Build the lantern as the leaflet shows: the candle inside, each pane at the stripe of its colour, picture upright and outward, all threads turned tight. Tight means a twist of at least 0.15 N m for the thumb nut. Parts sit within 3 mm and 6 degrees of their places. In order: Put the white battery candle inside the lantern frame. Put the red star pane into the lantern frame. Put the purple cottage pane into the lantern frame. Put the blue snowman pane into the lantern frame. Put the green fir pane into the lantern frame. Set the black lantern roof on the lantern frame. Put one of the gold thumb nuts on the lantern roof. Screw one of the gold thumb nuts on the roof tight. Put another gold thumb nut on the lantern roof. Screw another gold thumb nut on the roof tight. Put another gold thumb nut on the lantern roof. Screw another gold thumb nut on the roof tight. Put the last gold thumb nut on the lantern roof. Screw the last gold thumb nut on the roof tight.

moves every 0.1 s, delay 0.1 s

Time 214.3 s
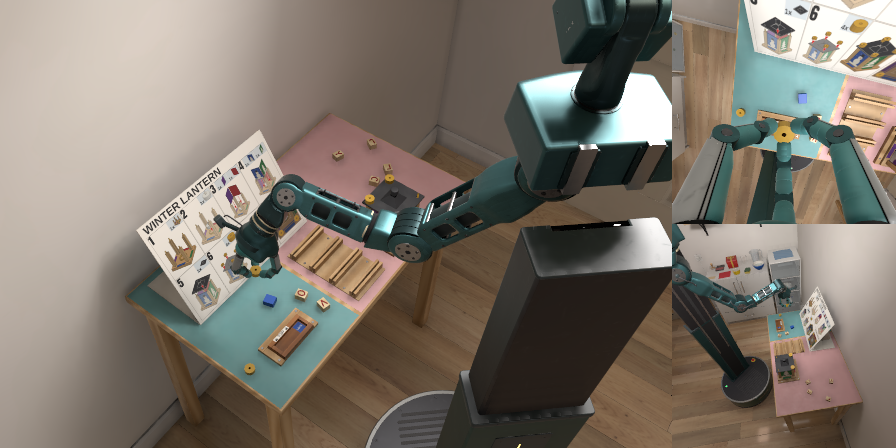C550 R461808476486599505576507564020t500482652i515509652m483510652e543760461

R541503531516451505500m514490492
R541503531521453507500m514490492
R540503529526456510500m514490492
R540504528531459510500m514490492
R540503528535461507500m514490492
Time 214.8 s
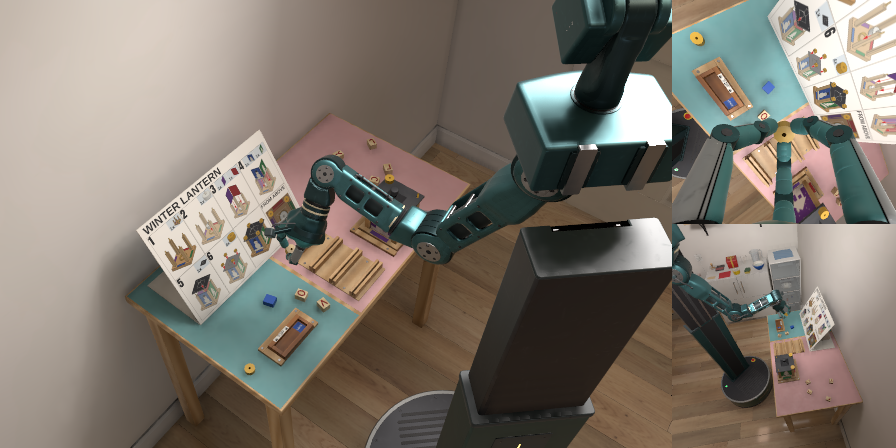C550 R480809491463591517504483598020t500483652i515509652m483510652e557766464

R541503529538463501500m514490492
R541503530539464494500m514490492
R542503532539464485500m514490492
R542502534536465477500m514490492
R542502535531466470500m514490492
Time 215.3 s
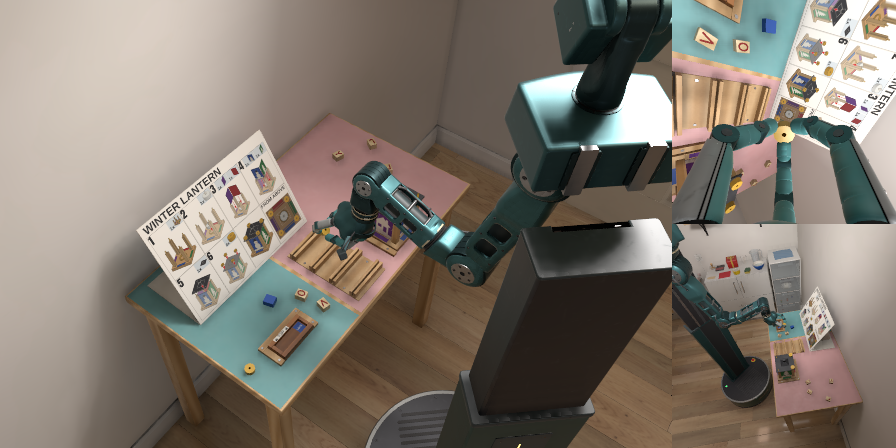C550 R501810506444574537447434552020t500483652i515509652m483510652e574773455

R541501535525465466500m514490492
R540501534516464463500m514490492
R538500533508464461500m514490492
R537499534501462463500m514490492
R537500534497459467500m514490492
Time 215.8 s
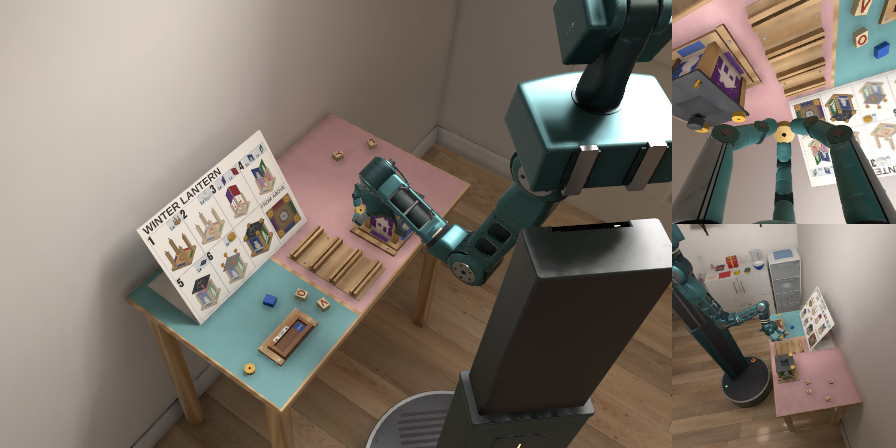C550 R520811521462585536408464488020t500483652i515509652m483510652e574772457

R539500535496456473500m514490492
R542501536498453478500m514490492
R543500536498452483500m514490492
R542501534497453486500m514490492
R537501531497458490500m514490492
